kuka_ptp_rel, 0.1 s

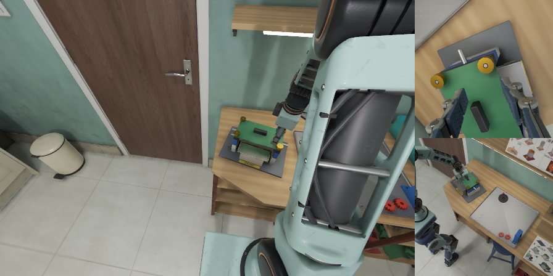R joints -17 21 -29 119 18 31 88, 492 -71 202, 21 -5 -98, -91 36 -21, 53. Torso joints 405. Base. Camera -4 146 737, 63 9 -77, 14 -99 0

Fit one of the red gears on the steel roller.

PTP_REL {A1 5.30, A2 -1.72, A3 2.29, A4 3.14, A5 1.32, A6 -3.47, A7 -9.69}
